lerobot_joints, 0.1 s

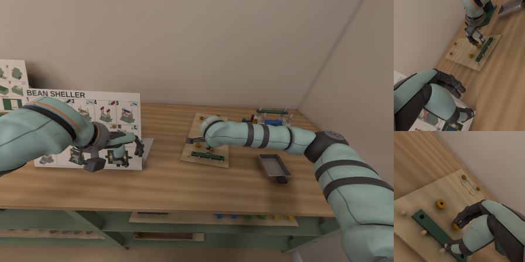R joints 77 58 -63 114 85 -115 131, 540 -185 59, 0 0 -100, 92 -40 0, 32, tips 13 17 105, 20 61 105, 5 62 106. L joints 75 56 -40 125 102 -100 69, 459 85 162, 0 0 -100, -76 65 0, 30, tips 12 -18 105, 20 -61 105, 5 -61 105. Torso joints 203. Base. Camera 175 -23 475, 75 -22 -63, -24 -97 4
{"right_j1.pos": 76.8, "right_j2.pos": 58.3, "right_j3.pos": -63.0, "right_j4.pos": 114.1, "right_j5.pos": 85.2, "right_j6.pos": -115.0, "right_j7.pos": 131.2, "right_grip.pos": 40, "right_thumb_x.pos": 12.6, "right_thumb_y.pos": 16.7, "right_thumb_z.pos": 104.5, "right_index_x.pos": 19.7, "right_index_y.pos": 61.2, "right_index_z.pos": 105.3, "right_middle_x.pos": 4.9, "right_middle_y.pos": 62.1, "right_middle_z.pos": 105.8, "left_j1.pos": 74.7, "left_j2.pos": 56.2, "left_j3.pos": -39.8, "left_j4.pos": 124.5, "left_j5.pos": 101.7, "left_j6.pos": -99.6, "left_j7.pos": 69.3, "left_grip.pos": 37, "left_thumb_x.pos": 12.2, "left_thumb_y.pos": -17.9, "left_thumb_z.pos": 104.8, "left_index_x.pos": 20.4, "left_index_y.pos": -60.8, "left_index_z.pos": 105.1, "left_middle_x.pos": 5.1, "left_middle_y.pos": -60.6, "left_middle_z.pos": 105.4, "t1.pos": 202.8, "forward.pos": 0.0, "left.pos": 0.0, "turn_left.pos": 0.0}

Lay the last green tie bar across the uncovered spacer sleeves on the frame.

{"right_j1.pos": 76.0, "right_j2.pos": 58.0, "right_j3.pos": -63.2, "right_j4.pos": 114.0, "right_j5.pos": 84.0, "right_j6.pos": -114.4, "right_j7.pos": 131.0, "right_grip.pos": 39, "right_thumb_x.pos": 12.6, "right_thumb_y.pos": 18.1, "right_thumb_z.pos": 104.5, "right_index_x.pos": 19.7, "right_index_y.pos": 61.3, "right_index_z.pos": 105.3, "right_middle_x.pos": 4.9, "right_middle_y.pos": 61.1, "right_middle_z.pos": 105.3, "left_j1.pos": 74.7, "left_j2.pos": 56.2, "left_j3.pos": -39.8, "left_j4.pos": 124.5, "left_j5.pos": 101.7, "left_j6.pos": -99.6, "left_j7.pos": 69.3, "left_grip.pos": 37, "left_thumb_x.pos": 12.3, "left_thumb_y.pos": -18.6, "left_thumb_z.pos": 104.8, "left_index_x.pos": 20.4, "left_index_y.pos": -60.8, "left_index_z.pos": 105.1, "left_middle_x.pos": 5.0, "left_middle_y.pos": -60.1, "left_middle_z.pos": 105.4, "t1.pos": 202.8, "forward.pos": 0.1, "left.pos": 0.1, "turn_left.pos": 0.0}
